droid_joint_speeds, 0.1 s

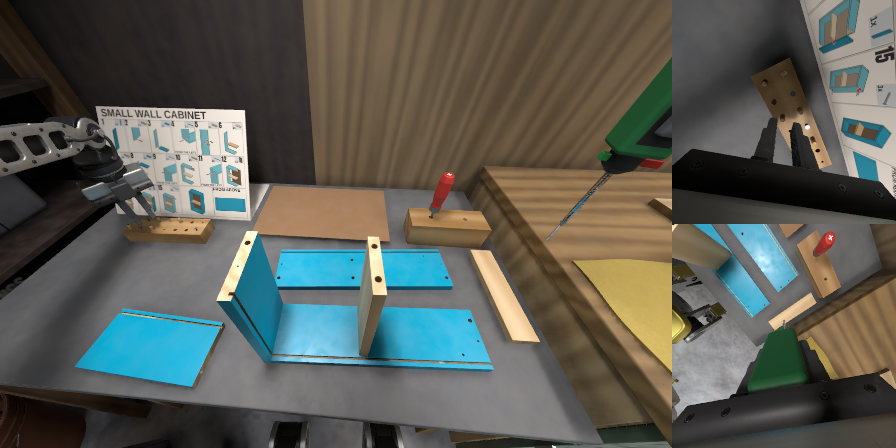R joints 155 59 -124 98 123 -110 149, 359 -332 383, 0 0 -100, 91 -42 0, 42. L joints 95 47 -117 42 -70 77 42, 543 486 81, 1 0 -100, 76 -65 1, 20. Torso joints 384. Base. Head 0 44. Camera 122 0 461, 72 0 -70, 0 -100 0

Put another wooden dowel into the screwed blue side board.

[0.00, 0.00, 0.00, 0.00, 0.00, 0.00, 0.00, 0.71, -0.07, 0.00, 0.01, 0.01, 0.00, -0.07, 0.00, 0.82, 0.000, 0.000, 0.000, 0.00, 0.00, 0.00]
